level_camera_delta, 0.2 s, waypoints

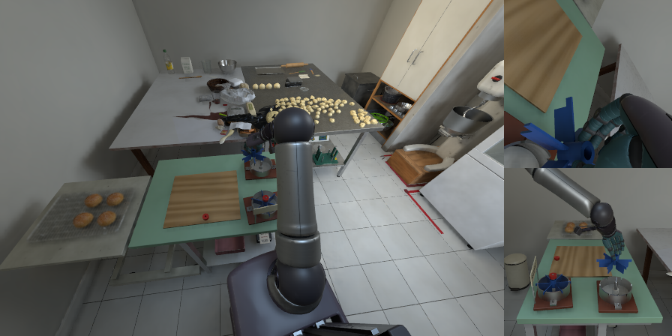R 7 630 692, 0 94 34, -100 0 2, 20, tips 15 28 124, 21 62 125, 4 63 126, -13 57 121, -27 59 109. Base. Camera 810, 0 74 67, 100 0 0

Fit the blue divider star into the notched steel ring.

R545507513499503500485t500511498i500495499m500495498r500499500l500500500 B500500500
